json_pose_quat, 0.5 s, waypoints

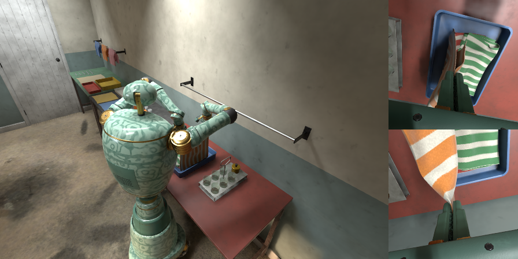R 519 -206 261, 12 -6 -99, 43 90 -1, 3. L 302 -97 274, 13 -6 -99, 43 90 0, 3. Base. Camera -656 -632 1084, 76 35 -55, 43 -90 2
{"right": {"position": [0.519, -0.206, 0.261], "rotation": [0.065, 0.217, 0.974, -0.018], "gripper": 0.003}, "left": {"position": [0.302, -0.097, 0.274], "rotation": [0.068, 0.218, 0.973, -0.014], "gripper": 0.003}, "base": [0.000, 0.000, 0.000]}

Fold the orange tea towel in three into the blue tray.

{"right": {"position": [0.531, -0.180, 0.237], "rotation": [0.066, 0.217, 0.974, -0.017], "gripper": 0.000}, "left": {"position": [0.314, -0.070, 0.250], "rotation": [0.067, 0.217, 0.974, -0.013], "gripper": 0.000}}
